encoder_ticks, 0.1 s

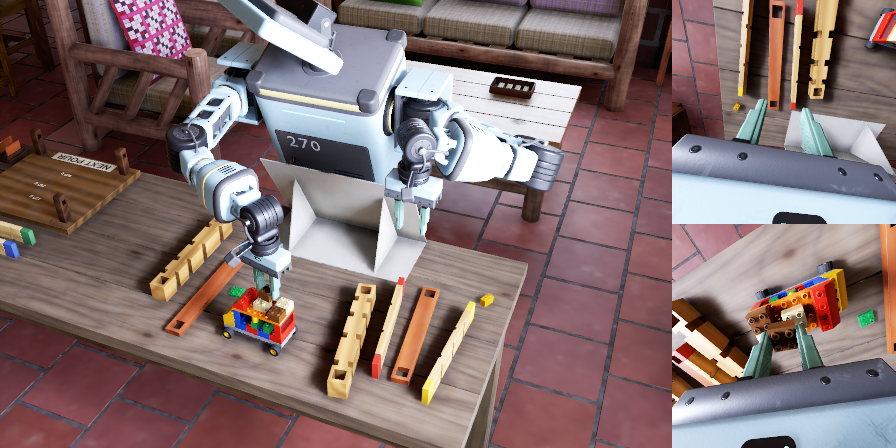R joints 111 -1 -94 67 90 -86 -100, 530 52 154, 1 -1 -100, -21 -98 1, 31. L joints 110 70 -63 122 103 -110 51, 382 337 313, 0 -1 -100, -6 -100 1, 43. Torso joints 444. Base. Camera 1619 722 1244, -74 -34 -58, -40 92 -2
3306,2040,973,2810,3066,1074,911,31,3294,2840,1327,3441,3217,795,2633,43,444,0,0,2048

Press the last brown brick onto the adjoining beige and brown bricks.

3297,1994,975,2750,3061,1075,826,0,3294,2841,1327,3441,3218,795,2633,43,444,0,0,2048
